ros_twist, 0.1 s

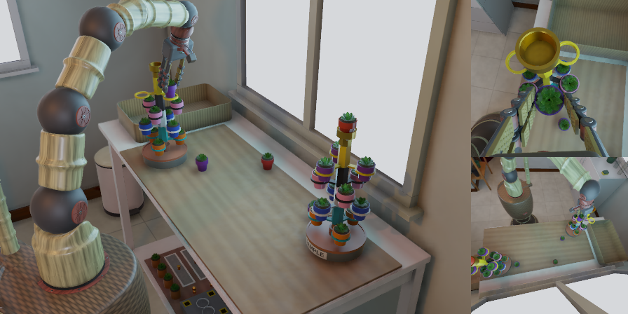R 694 276 341, 5 38 -92, 98 -18 -2, 47. Base. Camera -464 -925 992, 68 54 -50, 61 -79 -2

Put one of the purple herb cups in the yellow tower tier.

twist: {linear: {x: -0.004, y: -0.004, z: -0.052}, angular: {x: 0.04, y: 0.02, z: 0.00}}
gripper: {position: 0.044}
cmd_vel: {linear: {x: 0.000, y: 0.000}, angular: {z: 0.00}}
